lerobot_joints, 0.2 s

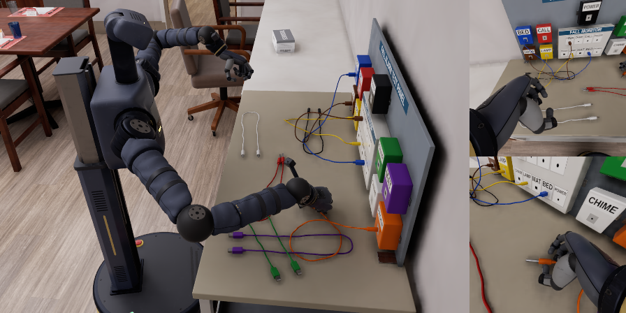R joints 58 59 -64 87 -88 45 -164, 602 -267 10, -9 45 -89, 98 19 0, 14, tips 17 26 107, 18 67 108, 6 44 75, -10 40 66, -21 39 59. L joints 124 87 -104 132 91 -59 63, 438 248 223, 3 -50 -87, -100 -7 1, 14, tips 17 -26 107, 18 -68 108, 6 -44 74, -10 -40 66, -21 -39 59. Torso joints 592. Base. Camera 266 -1288 941, 7 82 -57, 99 -12 -4
{"right_j1.pos": 57.8, "right_j2.pos": 59.4, "right_j3.pos": -64.4, "right_j4.pos": 87.5, "right_j5.pos": -88.4, "right_j6.pos": 44.6, "right_j7.pos": -164.4, "right_grip.pos": 15, "right_thumb_x.pos": 17.4, "right_thumb_y.pos": 26.3, "right_thumb_z.pos": 106.6, "right_index_x.pos": 17.5, "right_index_y.pos": 67.5, "right_index_z.pos": 108.2, "right_middle_x.pos": 5.7, "right_middle_y.pos": 43.6, "right_middle_z.pos": 74.5, "right_ring_x.pos": -9.5, "right_ring_y.pos": 40.1, "right_ring_z.pos": 65.6, "right_little_x.pos": -21.2, "right_little_y.pos": 38.8, "right_little_z.pos": 59.4, "left_j1.pos": 123.6, "left_j2.pos": 86.8, "left_j3.pos": -104.0, "left_j4.pos": 131.5, "left_j5.pos": 90.6, "left_j6.pos": -59.3, "left_j7.pos": 63.1, "left_grip.pos": 15, "left_thumb_x.pos": 17.5, "left_thumb_y.pos": -26.2, "left_thumb_z.pos": 106.6, "left_index_x.pos": 17.7, "left_index_y.pos": -67.6, "left_index_z.pos": 107.9, "left_middle_x.pos": 6.5, "left_middle_y.pos": -43.6, "left_middle_z.pos": 74.4, "left_ring_x.pos": -10.0, "left_ring_y.pos": -40.0, "left_ring_z.pos": 65.9, "left_little_x.pos": -21.2, "left_little_y.pos": -39.1, "left_little_z.pos": 59.5, "t1.pos": 591.7, "forward.pos": 0.0, "left.pos": 0.0, "turn_left.pos": 0.0}

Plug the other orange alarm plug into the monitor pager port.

{"right_j1.pos": 56.8, "right_j2.pos": 58.9, "right_j3.pos": -64.6, "right_j4.pos": 86.8, "right_j5.pos": -88.6, "right_j6.pos": 43.5, "right_j7.pos": -165.1, "right_grip.pos": 15, "right_thumb_x.pos": 17.3, "right_thumb_y.pos": 26.1, "right_thumb_z.pos": 106.6, "right_index_x.pos": 17.5, "right_index_y.pos": 67.5, "right_index_z.pos": 108.2, "right_middle_x.pos": 5.7, "right_middle_y.pos": 43.7, "right_middle_z.pos": 74.7, "right_ring_x.pos": -9.6, "right_ring_y.pos": 40.1, "right_ring_z.pos": 65.2, "right_little_x.pos": -21.4, "right_little_y.pos": 38.1, "right_little_z.pos": 58.7, "left_j1.pos": 123.6, "left_j2.pos": 86.8, "left_j3.pos": -104.1, "left_j4.pos": 131.5, "left_j5.pos": 90.6, "left_j6.pos": -59.2, "left_j7.pos": 63.1, "left_grip.pos": 15, "left_thumb_x.pos": 17.4, "left_thumb_y.pos": -26.0, "left_thumb_z.pos": 106.6, "left_index_x.pos": 17.7, "left_index_y.pos": -67.6, "left_index_z.pos": 107.9, "left_middle_x.pos": 6.5, "left_middle_y.pos": -43.7, "left_middle_z.pos": 74.5, "left_ring_x.pos": -10.2, "left_ring_y.pos": -40.0, "left_ring_z.pos": 66.0, "left_little_x.pos": -21.0, "left_little_y.pos": -39.0, "left_little_z.pos": 59.5, "t1.pos": 591.8, "forward.pos": 0.0, "left.pos": 0.0, "turn_left.pos": 0.0}
